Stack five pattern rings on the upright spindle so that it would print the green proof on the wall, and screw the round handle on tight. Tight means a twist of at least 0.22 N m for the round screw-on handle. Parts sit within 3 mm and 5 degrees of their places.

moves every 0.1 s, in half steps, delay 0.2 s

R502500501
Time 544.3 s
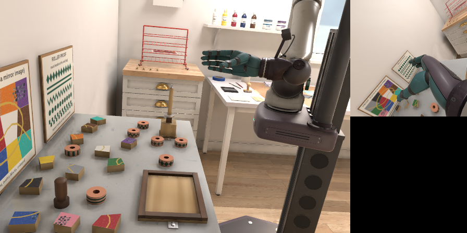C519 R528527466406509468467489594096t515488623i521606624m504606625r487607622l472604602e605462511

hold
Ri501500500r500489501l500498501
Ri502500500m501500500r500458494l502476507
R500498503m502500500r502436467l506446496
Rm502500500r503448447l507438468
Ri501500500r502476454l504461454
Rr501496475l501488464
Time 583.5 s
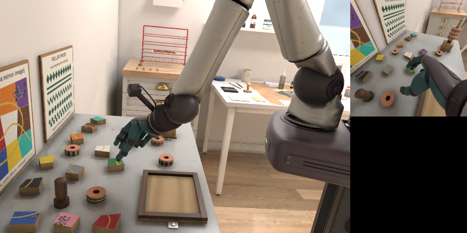C519 R466587426444582490481499598061t515509625i524585626m506585625r490540566l479539559e537465414

R466538435
R481528458499494502500
R488518474
hold
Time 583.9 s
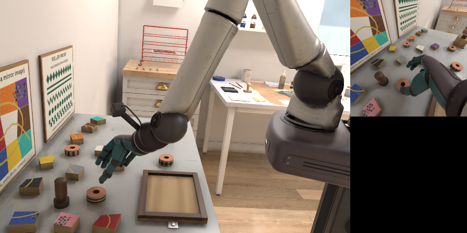C519 R459595412445582485473500596061t515509625i524585626m506585625r490540566l479539559e530473407

hold
hold
hold
hold
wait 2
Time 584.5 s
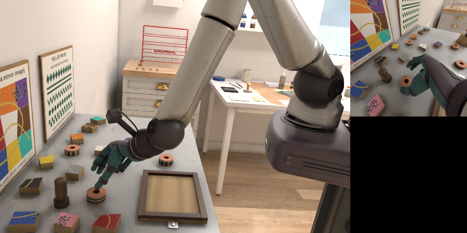C519 R457597410445582484472500596061t515509625i524585626m506585625r490540566l479539559e529476406

hold
hold
R503498503
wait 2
R500512500t500503500i500499500m500499500
R496526499t501508500i500496500m500496500r500501498l500500498
R496544499t500502500i500499500m500499500r500501500l501500500
R497556500t500507500i500496500m500495500r500500498l500500499
R500554500t500502500i500499500m500499500r500500501l500500501
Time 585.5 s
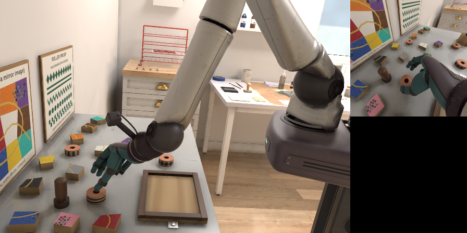C519 R457599410445582484472500596055t515513625i524583626m506583625r490540565l478539559e528477405

R503546500t500508499i500495499m500496499r500500499l500500499
R503528500t500497500i500499500m500499500r500500501l500500501
hold
hold
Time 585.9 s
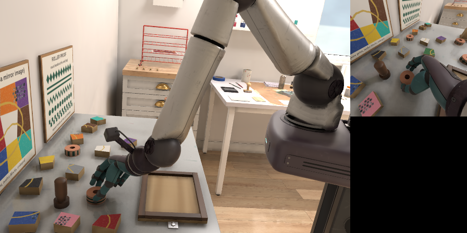C519 R457607409445582484473500596047t515518624i524580625m506580625r490541565l478539559e523484403

Rt500504500i500495500m500495500
Rt500505500
Ri500495500m500495500
Rt500499500i500495500m500501500
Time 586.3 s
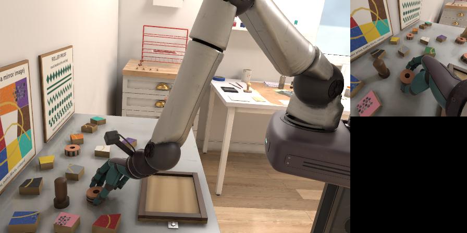C519 R457608409445582484472500596047t515515625i524578625m506578625r490540566l478539560e522485403

Rt500506499i500497499m500498499
Rt501513498i499495499m500495499r500500497l501500497
R503496503t501519496i499494498m500492498
R507484511i499493499r500500497
R511468525t501517497i499491499m500491498r500500497l501501497
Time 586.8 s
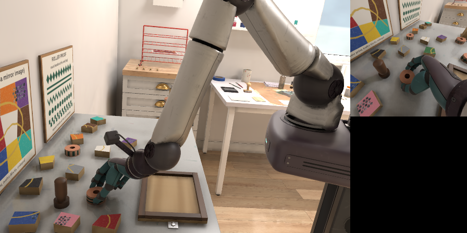C519 R457609409445582484472500596041t515518624i524575625m506576625r490540564l479539558e522485403

R520446548500504500500m500490498
R530432570500510500500r500500497
R539422590500516500500m500491498r500500497l500500498
R546418604500520500500
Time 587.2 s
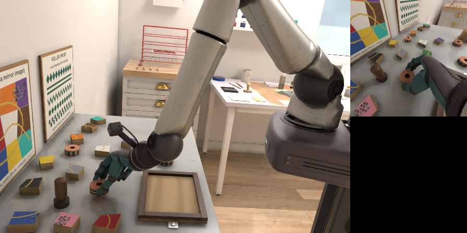C519 R458605412445582484473500596039t515520624i524574625m506575625r490540561l479540555e524481405

R549416609500522500500
R552416612500524500500r500501498l500501498
R552418615500526500500
R554420616500530500500
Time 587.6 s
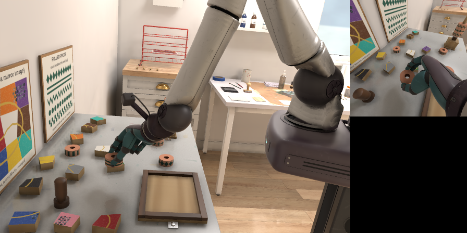C519 R465591430444582490484500599039t515519624i524573625m507575625r490540559l479540553e532470413

R552422618500530500500r499501499l500501499e567446538
R552424618501532498500
R552428618501532498500
R553430621500534500500r500502499
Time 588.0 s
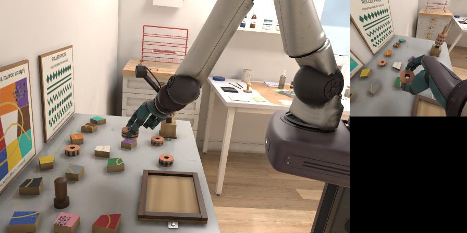C519 R473578449443582499499500600039t515519624i524573625m507575625r490541557l478541551e542460421

R553434623500532500500
R554436625500532500500
R553440626500532500500
R553446629502532501500
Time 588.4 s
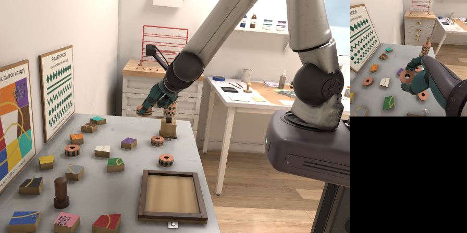C519 R480567468444582509517500599039t515519624i524573625m507575625r490543556l478542551e553453427

R551452632502530501500
R552456633500528500500
R551462635500528500500
R551468635500526500500
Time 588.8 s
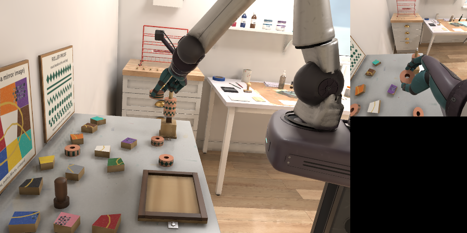C519 R487560486446582518532500595039t515519624i524573625m507575625r490543556l478542551e560450432

R548476632500522500500
R544484624500518500500
R536492603502512501500
R528498579502508501500
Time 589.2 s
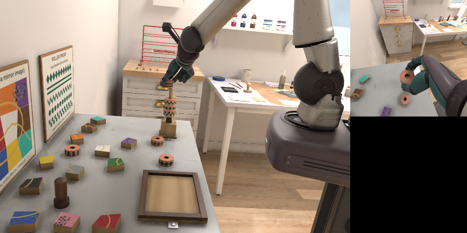C519 R496554510449582526546501589039t515519624i524573625m507575625r490543556l478542551e562449437

R520502548
hold
hold
hold
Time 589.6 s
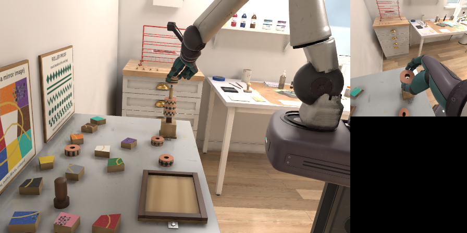C519 R500554523450582528550500587039t515519624i524573625m507575625r490543556l478542551e559450441

hold
R503508500
R503516500
R503522500
R503524500
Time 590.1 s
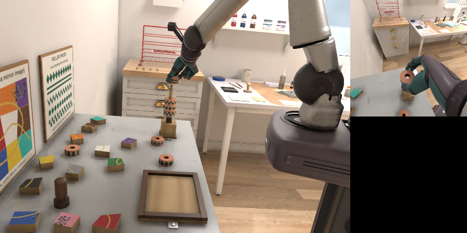C519 R500554523450582528550500587039t515519624i524573625m507575625r490543556l478542551e559451441

R503524500e474512496
R503524500
R501518498
hold
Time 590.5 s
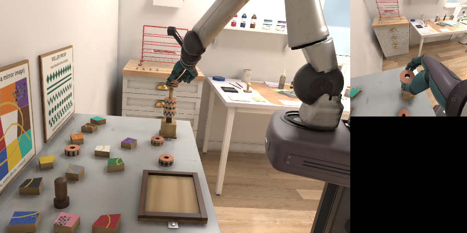C519 R500558523450582528550500587039t515519624i524573625m507575625r490543556l478542551e556452441

hold
hold
hold
hold
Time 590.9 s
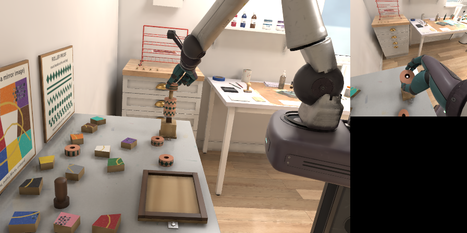C519 R500560523450582528550500587040t515519624i524574625m507575625r490543556l478542551e553453441

hold
hold
R501500498
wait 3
R503518500
R503536500
R503550500
R503548500t502513498i500494499m499493498
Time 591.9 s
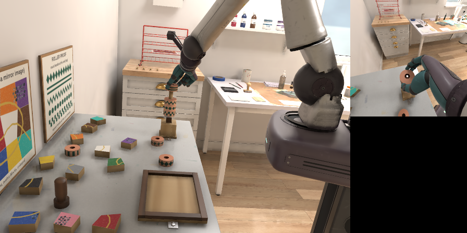C519 R500562523450582528550500587041t515518624i524574625m507575625r490543556l478542551e553453441

R503536500t501505500i500498500m500498500
Rt500499500i500501500m500501500
R503510500t499497500i500503500m501503500
Rt500495500i500505500m500505500
